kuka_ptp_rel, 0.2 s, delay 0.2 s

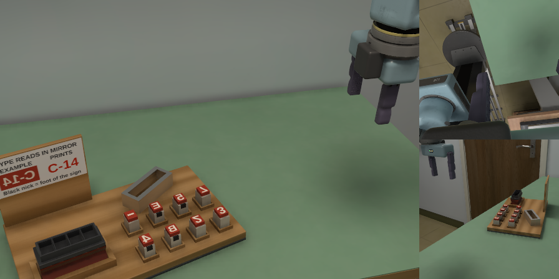R joints 49 16 3 108 -19 65 -63, 362 -318 1071, 0 0 -100, 0 -100 0, 72. Torso joints 523. Base. Camera 699 187 1397, -18 -82 -55, -98 21 0

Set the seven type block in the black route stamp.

PTP_REL {A1 -0.03, A2 0.00, A3 0.00, A4 0.01, A5 -0.02, A6 0.00, A7 0.05}
SET_base({forward 20.0, left 2.9, turn_left -5.59})
